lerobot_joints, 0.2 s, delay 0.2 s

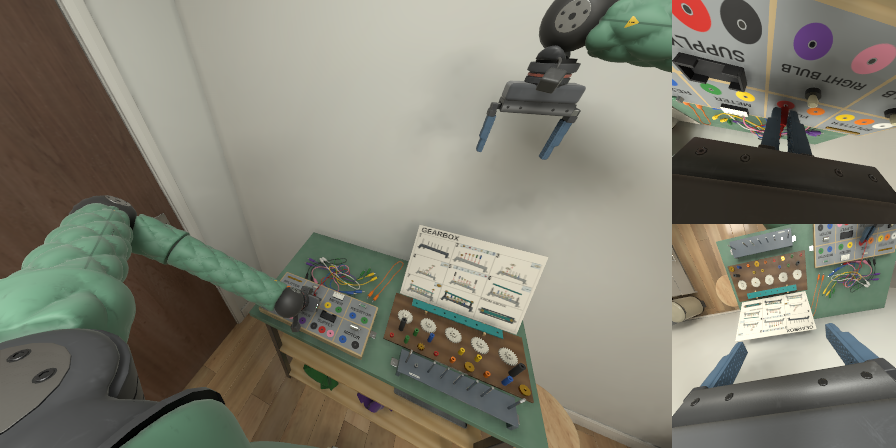R joints 114 42 -93 104 -70 98 -116, 724 -150 649, 0 0 -100, 0 100 0, 110. L joints 72 62 -123 127 3 -58 101, 573 295 55, 62 -4 -78, 6 100 0, 11. Torso joints 897. Camera 144 33 827, 72 28 -63, 36 -93 0
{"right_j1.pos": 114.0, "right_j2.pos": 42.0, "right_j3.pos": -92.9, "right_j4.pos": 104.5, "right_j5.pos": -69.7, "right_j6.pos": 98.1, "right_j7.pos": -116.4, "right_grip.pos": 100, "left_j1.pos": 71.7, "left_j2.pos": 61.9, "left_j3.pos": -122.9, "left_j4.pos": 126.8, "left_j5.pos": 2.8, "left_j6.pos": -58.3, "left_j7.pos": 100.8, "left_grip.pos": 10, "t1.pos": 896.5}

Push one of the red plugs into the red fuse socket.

{"right_j1.pos": 114.0, "right_j2.pos": 41.8, "right_j3.pos": -92.9, "right_j4.pos": 104.2, "right_j5.pos": -69.7, "right_j6.pos": 98.2, "right_j7.pos": -116.6, "right_grip.pos": 100, "left_j1.pos": 70.8, "left_j2.pos": 61.0, "left_j3.pos": -123.4, "left_j4.pos": 125.2, "left_j5.pos": 2.3, "left_j6.pos": -57.3, "left_j7.pos": 101.8, "left_grip.pos": 0, "t1.pos": 895.6}
